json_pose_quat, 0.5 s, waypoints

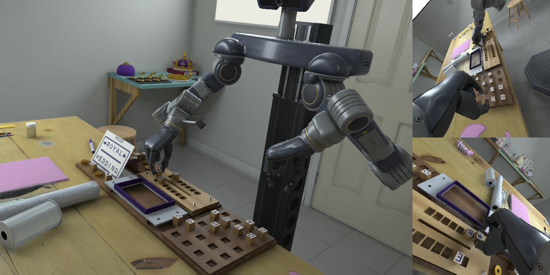R 464 -87 67, 0 0 -100, 100 0 0, 6, tips 15 32 124, 16 61 125, 6 45 64, -10 42 57, -21 41 52. L 415 331 185, 0 0 -100, -31 95 0, 13, tips 15 -27 124, 15 -66 125, 6 -43 74, -10 -40 66, -22 -39 60. Base. Camera 1062 742 530, -66 -69 -32, -74 66 10
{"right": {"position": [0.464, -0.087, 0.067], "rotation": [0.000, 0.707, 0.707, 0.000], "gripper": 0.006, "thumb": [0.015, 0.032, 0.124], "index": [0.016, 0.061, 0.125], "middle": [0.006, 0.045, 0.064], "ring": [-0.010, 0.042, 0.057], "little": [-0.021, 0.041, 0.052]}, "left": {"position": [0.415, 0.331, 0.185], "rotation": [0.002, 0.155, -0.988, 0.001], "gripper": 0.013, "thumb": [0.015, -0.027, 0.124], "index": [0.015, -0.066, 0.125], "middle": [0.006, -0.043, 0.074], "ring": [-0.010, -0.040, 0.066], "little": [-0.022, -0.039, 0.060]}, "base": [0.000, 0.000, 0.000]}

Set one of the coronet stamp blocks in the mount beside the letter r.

{"right": {"position": [0.464, -0.087, 0.058], "rotation": [0.015, 0.713, 0.701, 0.012], "gripper": 0.000, "thumb": [0.016, 0.037, 0.123], "index": [0.016, 0.055, 0.124], "middle": [0.006, 0.044, 0.065], "ring": [-0.010, 0.041, 0.058]}, "left": {"index": [0.015, -0.067, 0.125], "middle": [0.006, -0.043, 0.075], "ring": [-0.010, -0.040, 0.067], "little": [-0.021, -0.039, 0.060]}}
